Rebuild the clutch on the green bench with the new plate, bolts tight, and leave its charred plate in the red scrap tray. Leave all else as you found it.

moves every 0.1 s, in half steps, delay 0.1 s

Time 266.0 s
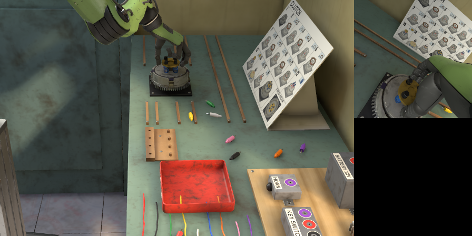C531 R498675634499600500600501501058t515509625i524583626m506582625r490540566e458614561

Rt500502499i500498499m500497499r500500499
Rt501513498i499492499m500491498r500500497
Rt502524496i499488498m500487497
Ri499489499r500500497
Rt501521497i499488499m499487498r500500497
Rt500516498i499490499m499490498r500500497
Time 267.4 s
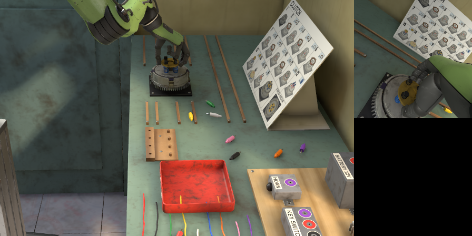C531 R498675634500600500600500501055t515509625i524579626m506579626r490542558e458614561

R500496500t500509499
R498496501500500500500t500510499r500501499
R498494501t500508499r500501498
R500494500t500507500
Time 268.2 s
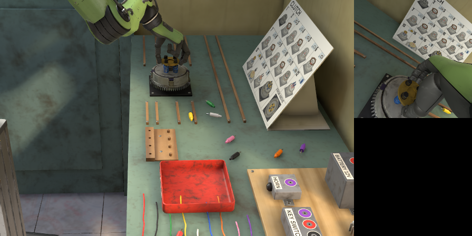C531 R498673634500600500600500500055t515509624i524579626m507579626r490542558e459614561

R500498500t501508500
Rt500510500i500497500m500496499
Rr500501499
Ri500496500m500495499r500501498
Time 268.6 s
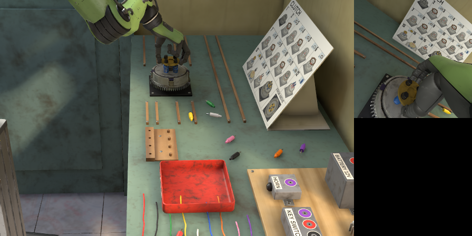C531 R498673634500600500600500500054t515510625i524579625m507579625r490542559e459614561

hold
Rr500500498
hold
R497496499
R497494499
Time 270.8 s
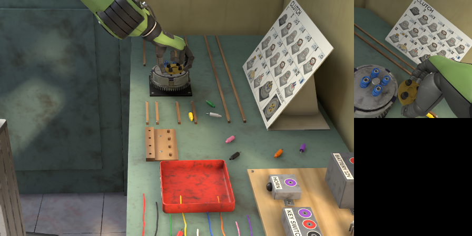C531 R502671613511599503597489523054t515510625i524579625m507579625r490542557e469601539

R502518457491418508500
R503522454488418511500
R507526447486420512500
R508528438486424512500
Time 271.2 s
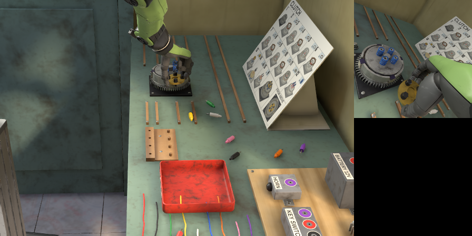C531 R503676602503600499563499578054t515510625i524579625m507579625r490542557e482575532

R510528430492434510500
R509528425498444508500
R508524424503454505500
R507518422503464505500
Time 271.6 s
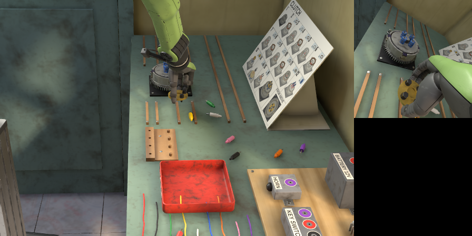C531 R505682589499600496529504596054t515510625i524579625m507579625r490542557e483572531

R510510423503474505500
R510504420502480506500
R511502422499486506500
R511500422499490506500
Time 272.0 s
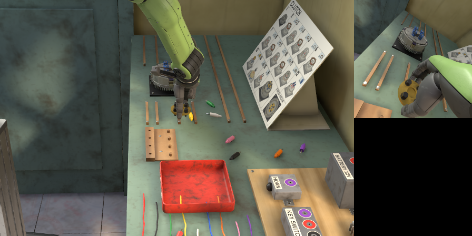C531 R507684573496600498510503599054t515510625i524579625m507579625r490542557e480574526

R510498420501494504500
R510498420502496503500
R510498420504498502500
R510498420503500501500
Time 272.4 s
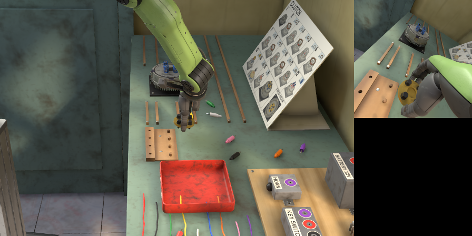C531 R510684556493600499506502600054t515510625i524579625m507579625r490542557e477575523

R510500420502502499500
R510500420501504497500
R510500420501504494500
R509498421500506493500
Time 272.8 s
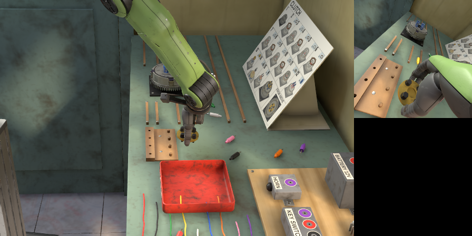C531 R512684539494600500508500600054t515510625i524579625m507579625r490542557e473579518

R508498431500506493500
R507498444498506494500
R505500458
R503500469498502497500
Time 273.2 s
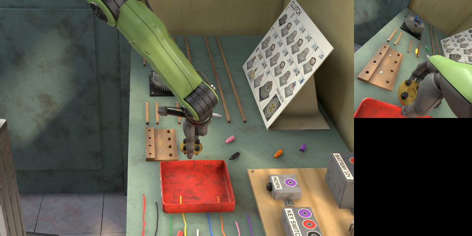C531 R514683525499600500512500599054t515510625i524579625m507579625r490542557e468584516

hold
R499498496
R500498500
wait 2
B500500501
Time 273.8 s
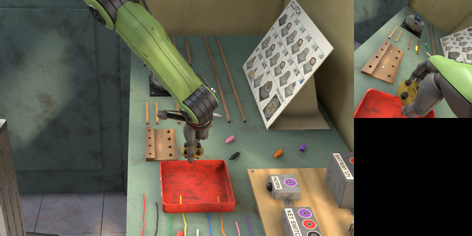C531 R514684523500600500512500599054t515510625i524579625m507579625r490542557e468585516

B500500509
B500500524
R499498503 B500500542
R499498506 B500500556
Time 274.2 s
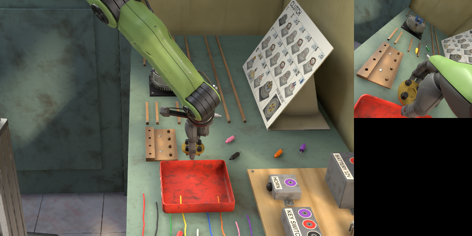C531 R515684529500600500508500600054t515510625i524579625m507579625r490542557e469585519

B500500566
R498498504 B500500571
B500500571
B500500565
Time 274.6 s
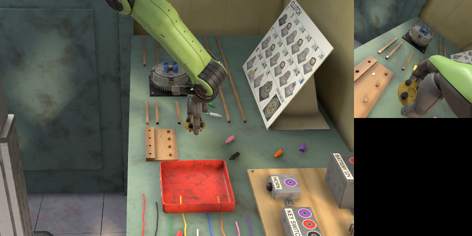C531 R516683563500600500486500599054t515510625i524579625m507579625r490542557e473584544

R499500498 B500500554
B500500540
R501500497 B500500524
R502500496
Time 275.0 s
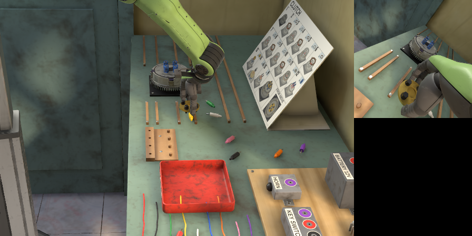C531 R513684581500600499475501597054t515510625i524579625m507579625r490542557e473584556

R501500494
hold
hold
hold
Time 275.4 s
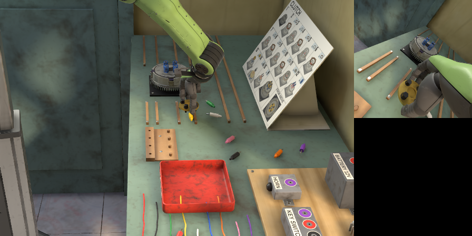C531 R513684581500600500474500597054t515510625i524579625m507579625r490542557e472585557

R498500508500502500500
R498502518
R497504531498504501500
R496506539498506501500
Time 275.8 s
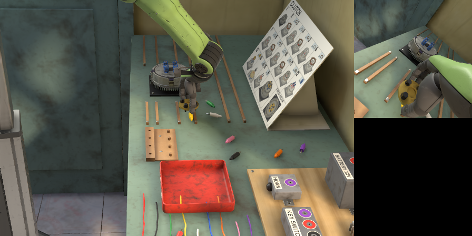C531 R513684583500600500475500597054t515510625i524579625m507579625r490542557e473585558

R493508549499510503500
R493508556501512502500
R493510556500514500500
R494512548500516500500
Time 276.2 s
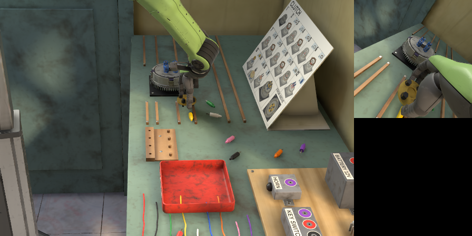C531 R511686594498600499482501598054t515510625i524579625m507579625r490542557e474584560

R495518535500520500500
R498522521500522500500
R498524508500520500500
R498522504501514497500
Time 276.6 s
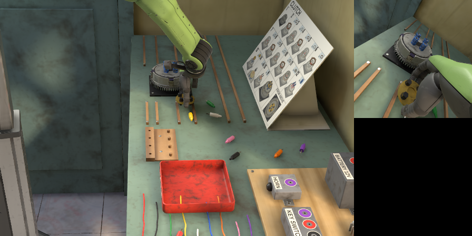C531 R510690600498600499496501600054t515510625i524579625m507579625r490542557e473585562

R500516500502506496500
R500512500502502496500
R499508498
R498506501501502497500
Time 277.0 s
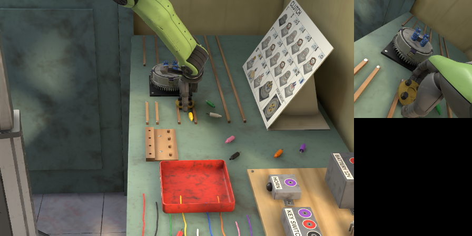C531 R510693600500600500501500600054t515510625i524579625m507579625r490542557e471589562

hold
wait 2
Rt500504500i500498500m500497500
Rt499500500i500499500m500499500
R499500498t500499500i500502500m500502500
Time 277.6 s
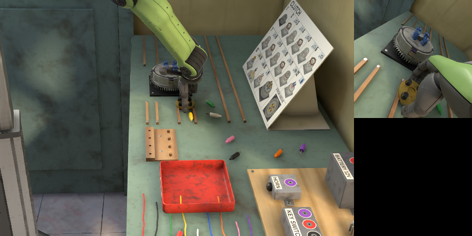C531 R510694601500600500502500600054t515510625i524579625m507579625r490542557e471590562

Rt500497500i500503500m500503500
Rt500497500i500504500m500504500
R500500500t500493500i500510500m500510500r500499502
Rt500495500r500499505
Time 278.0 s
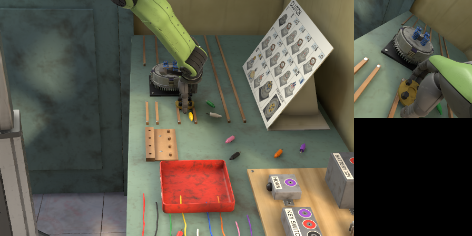C531 R510694600501600500502500600062t515506625i524583626m507583626r490542557e471590562

Rr500499505
Rr500499506
Rr500499505
hold
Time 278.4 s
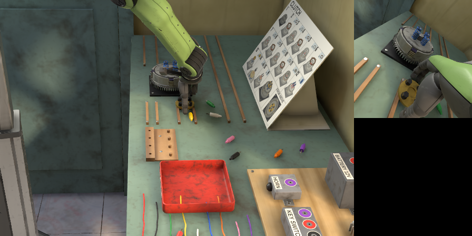C531 R510694600501600500502500600074t515502625i524591626m507591625r490540564e470590562

hold
R500496500
R500492500499498503500
R500488500
R500482500499498506500
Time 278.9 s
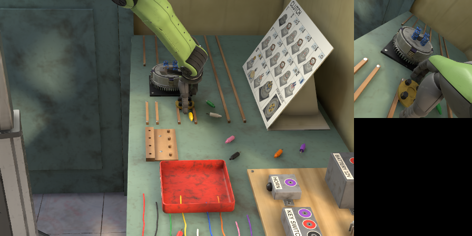C531 R511693600500600500501500600074t515502625i524591626m507591625r490540566e471589562

R501476502497498507500
R500472500496496508500
R500474500497498509500
R500476500501502512500
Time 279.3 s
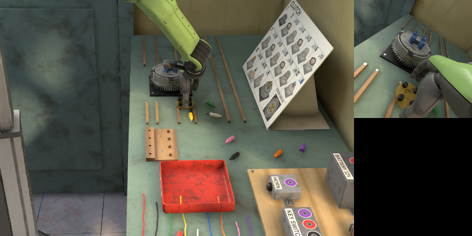C531 R511689600496600498499502600074t515502625i524591626m507591625r490540566e473585562

R502482499501502509500
hold
hold
R498500501
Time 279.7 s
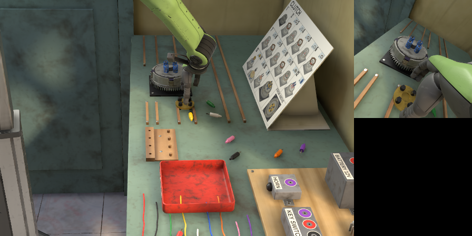C531 R511686600490599498500502600074t515502625i524591626m507591625r490540566e475583563

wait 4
R498500501
hold
hold
hold
B500500496
B500500483
B500500465
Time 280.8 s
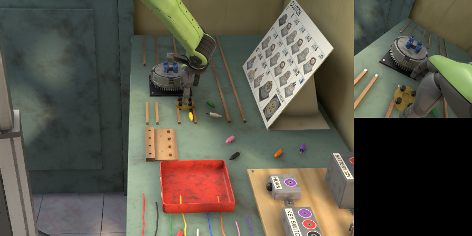C531 R511686600490599498500502600074t515502625i524591626m507591625r490540566e475583563

R501500494 B500500448
R501500494501502502500 B500500437
R501500494 B500500432
B500500435
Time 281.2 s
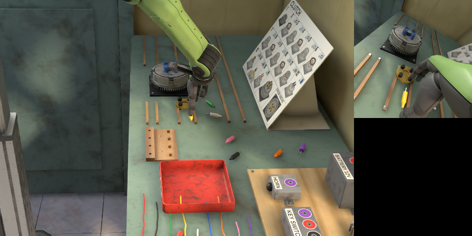C531 R517686576489599500516502599074t515502625i524591626m507591625r490540566e475583542

B500500443
B500500456
R499500503 B500500473
hold
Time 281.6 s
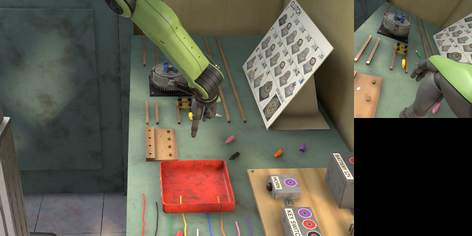C531 R519686554489599502530502595074t515502625i524591626m507591625r490540566e474584529

R499500506
hold
hold
hold
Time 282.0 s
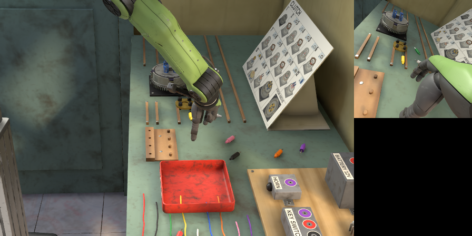C531 R519686552489599502532502595074t515502625i524591626m507591625r490540566e473583527

hold
Ri499501500
Rt501498500i498504500m499490497
Rt500493500i495509500m498472487
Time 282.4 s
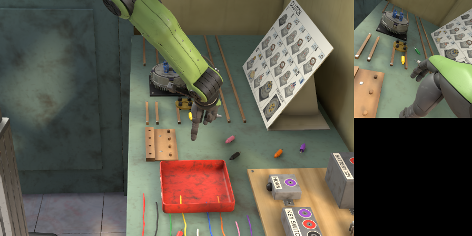C531 R519686552489599502532502595074t515502625i524591626m507591625r490540566e473583527

Rt500489499i493512499m499457465
Rt500489498i493510498m500467459
Rm501483465
hold
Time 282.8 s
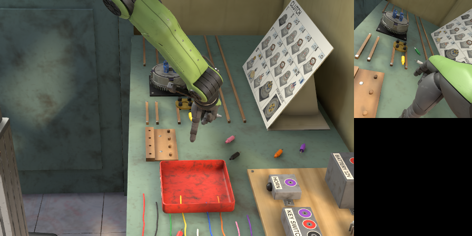C531 R519686552489599502532502595070t515491624i517604624m505548593r490540566e473583527

hold
Rm501499498
hold
Rm500500499
hold
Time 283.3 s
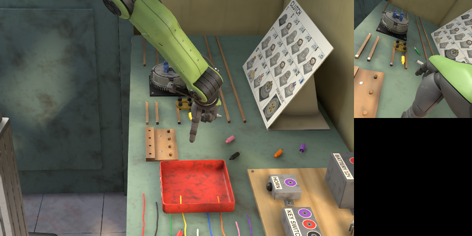C531 R519686552489599502532502595071t515488623i515606624m506544574r490540566e473583527

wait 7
R495498513500496500500t500511502i500495502
R487498531500492500500t500518502i500488502
R481498550500488500500t500516501
R475496566500486500500t500511500i500488500
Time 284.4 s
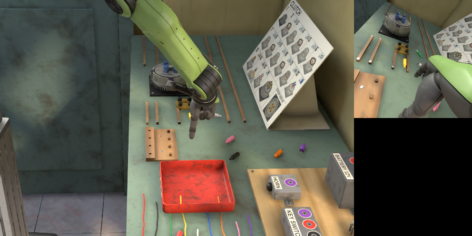C531 R517686557489599501527502596051t515503625i515595626m506544574r490540566e475581528

R468494583499484498500t500511500i500490500
R461494595497482495500t500514500i500489500
R459494602497484492500t500513500i500489500
R458492604499488491500t500510500i500490500
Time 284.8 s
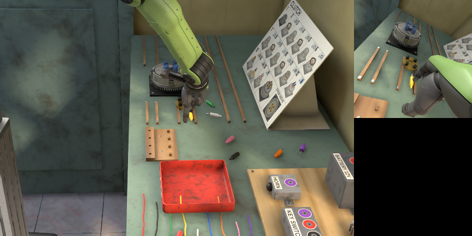C531 R510685576492600498516503599030t515518625i515582626m506544574r490540566e479576532

R460490603499498491500t500508500i500488500
R461486602498508490500t500503500i500488500
R467478603496528491500t501508498i501489498m500500499r500500499
R473468601497548492500t500502500i500496500m501500500r500500501
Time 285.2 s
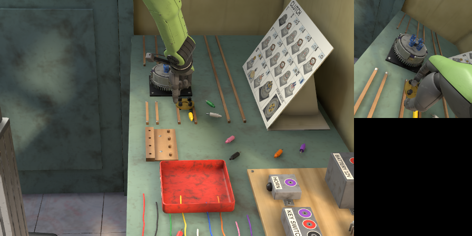C531 R502682597499600497522504597015t515526624i515567625m506544574r490540566e483573538

R479464590504566492500t501508498i501491498m500500499r500500499
R484466575510574490500t501518495i502481494m500500497r500500498
R485470559515578490500t500503499i500496499m499500500r499500500
R488476550515578490500t499493502i499508502m500500502r500500501
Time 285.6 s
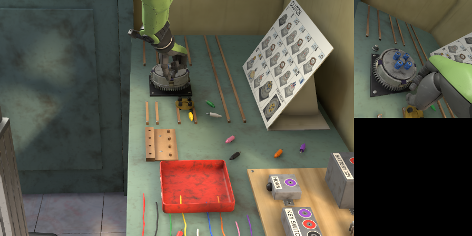C531 R498675614504600502566496575000t516539621i517553622m506543572r490540564e482577540

R491482543512578492500i498513504m500500502
R494484543508578494500m500500501
R495484542503580498500
R498486540498580501500
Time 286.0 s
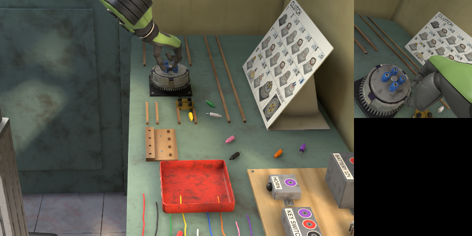C531 R497671622510599505593489534012t515528624i515566625m506544574r490540566e473593541

R503488539498578504500
R508490543497578507500
R519498545498576508500
R526504548501570509500
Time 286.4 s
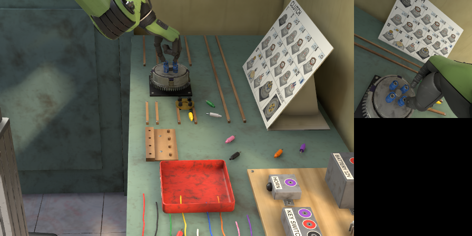C531 R497670630506600499597494478012t515527624i515566626m506544574r490540566e462610560

R526506538502554506500
R519504524502536503500
R511502509501518502500
R504500502500508500500
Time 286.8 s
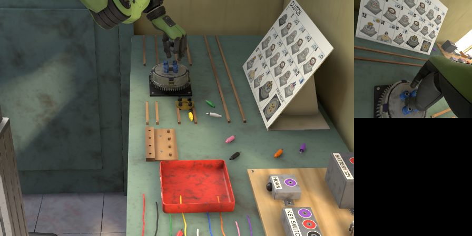C531 R501671638501600499584498446012t515527624i515566626m506544574r490540566e458612580

R502500499500504500500
hold
hold
hold
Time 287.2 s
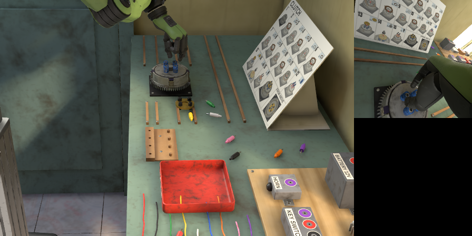C531 R502671638501600499583499444012t515527624i515566626m506544574r490540566e457611582

hold
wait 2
R500500500
hold
hold
